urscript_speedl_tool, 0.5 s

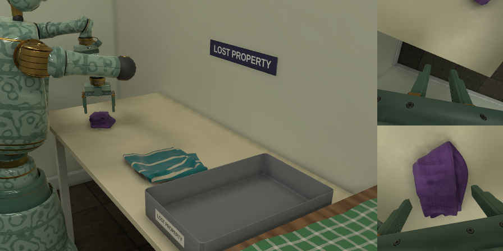R -390 639 1778, 0 100 0, 98 0 19, 110. L -483 511 2011, 1 100 1, -73 1 -69, 34. Base. Camera 704, 0 37 93, 100 -1 0

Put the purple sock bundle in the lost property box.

speedl(in_tool([0.001, 0.000, 0.090, 0.00, 0.00, 0.00]), a=5) # right
rq_move(0) # right
speedl(in_tool([0.000, 0.000, 0.000, 0.00, 0.00, 0.00]), a=5) # left
rq_move(177) # left
set_base([0.000, 0.000, 0.000])
